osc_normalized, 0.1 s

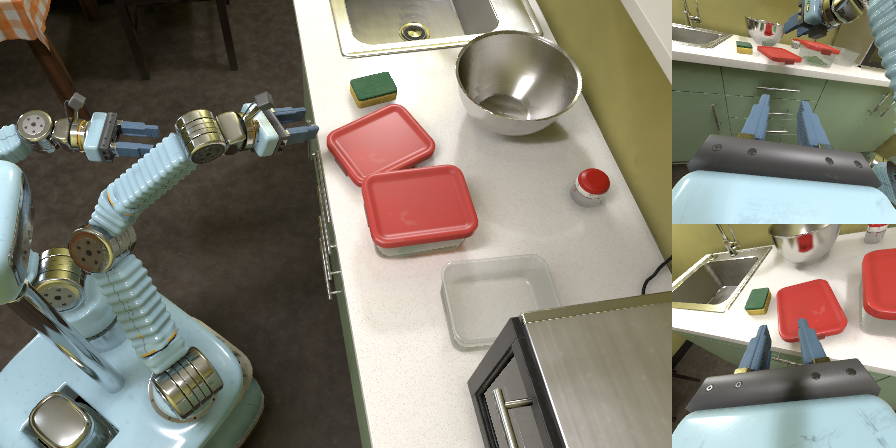R 534 -167 1035, 85 -34 -40, -39 -92 -5, 40. L 359 105 956, 57 -82 -9, -82 -57 0, 40. Camera -53 -666 1927, 42 30 -86, 59 -81 1

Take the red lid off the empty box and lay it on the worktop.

[-0.005, -0.002, 0.001, 0.000, 0.000, 0.000, 0.16, 0.000, 0.000, 0.000, 0.000, 0.000, 0.000, 0.15]
